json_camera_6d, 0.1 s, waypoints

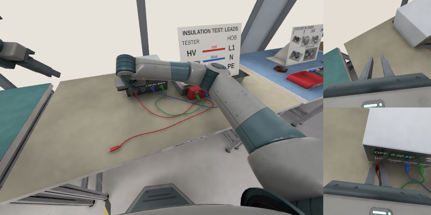R -163 -83 631, -15 22 96, 96 -21 20, 13. L -490 -151 483, 5 16 99, 100 7 -6, 30. Base. Camera 453, 0 -68 -73
{"right": {"position": [-0.163, -0.083, 0.631], "rotation": [-0.251, -0.951, 0.180, 0.956, -0.214, 0.202], "gripper": 0.013}, "left": {"position": [-0.490, -0.151, 0.483], "rotation": [0.080, -0.984, 0.158, 0.996, 0.071, -0.062], "gripper": 0.030}, "base": [0.000, 0.000, 0.000]}

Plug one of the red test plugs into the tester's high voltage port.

{"right": {"position": [-0.167, -0.091, 0.637], "rotation": [-0.262, -0.950, 0.171, 0.951, -0.224, 0.213], "gripper": 0.000}, "left": {"position": [-0.490, -0.152, 0.483], "rotation": [0.067, -0.986, 0.155, 0.996, 0.058, -0.063], "gripper": 0.030}, "base": [0.000, 0.000, 0.000]}
